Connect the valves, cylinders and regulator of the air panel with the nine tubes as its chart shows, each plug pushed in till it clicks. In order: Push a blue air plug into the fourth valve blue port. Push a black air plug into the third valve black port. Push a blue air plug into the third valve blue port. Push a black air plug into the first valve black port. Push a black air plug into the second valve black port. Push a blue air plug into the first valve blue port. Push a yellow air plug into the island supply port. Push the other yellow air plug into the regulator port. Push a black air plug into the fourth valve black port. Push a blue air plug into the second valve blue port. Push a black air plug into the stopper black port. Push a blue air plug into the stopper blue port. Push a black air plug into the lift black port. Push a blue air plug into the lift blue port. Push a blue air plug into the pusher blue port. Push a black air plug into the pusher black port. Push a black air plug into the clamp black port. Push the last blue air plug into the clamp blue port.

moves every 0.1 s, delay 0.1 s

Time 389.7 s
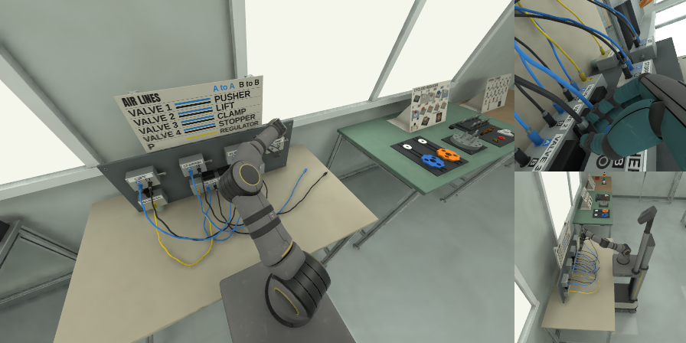C546 R485633390482594530408495461009t512528605i519549606m505549605e488582317

hold
hold
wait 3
R499501502499500500500
R498502504498501499500
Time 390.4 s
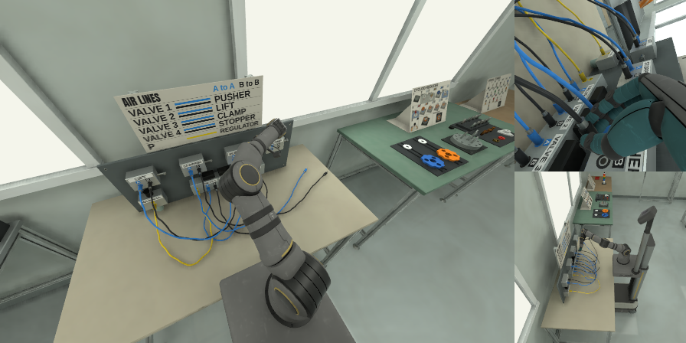C546 R485633390482594530408495461009t512527605i519549606m505549605e488582317

R496503508496502498500
R495504510495503498500
R495503511
R496502510497502499500
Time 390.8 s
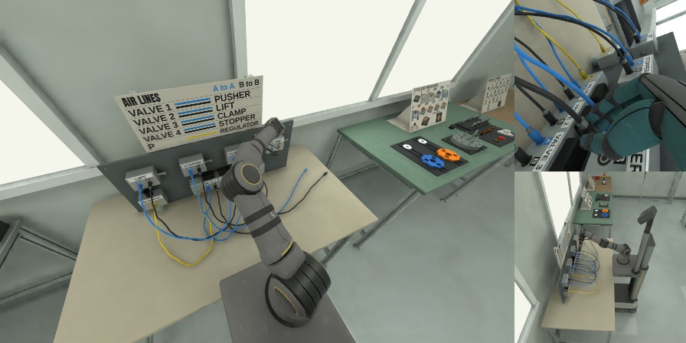C546 R483634393485595526407495464009t512527605i519549606m505549605e489584319

R496501509
R497500508
R497499507
R498499506
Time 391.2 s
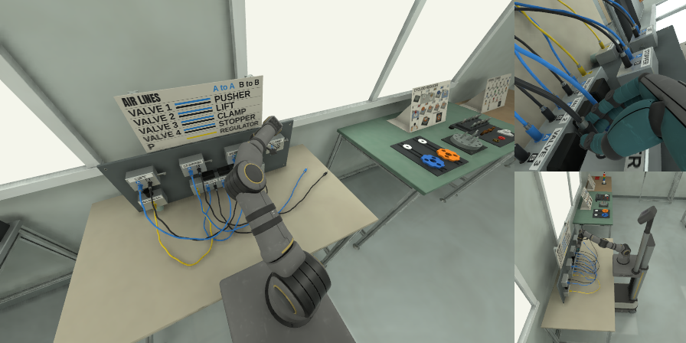C546 R482634395486596525407495465009t512527605i519549606m505549605e491585321

hold
R500500502
Rt503517493i499490496
Rt503520492i499489495m499493496
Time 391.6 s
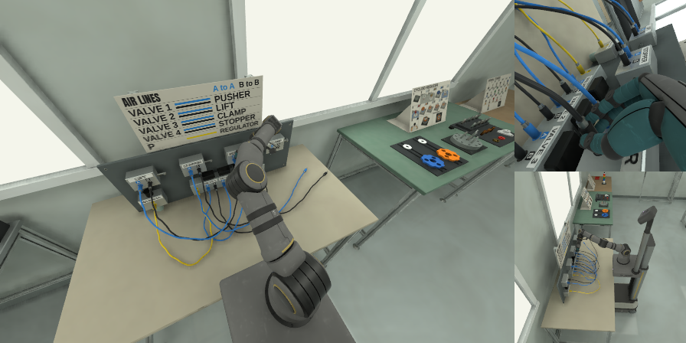C546 R482634396485596525407495465009t512528605i520549606m505549605e491586322

Rt503522491i498488495m499491496
Rt502516495i498491497m500494498
R500500501t502518493i497490496m500493497
R499500504500499500500t502521492i498488496m500492497
R498500507500498500500i498488495m499492496
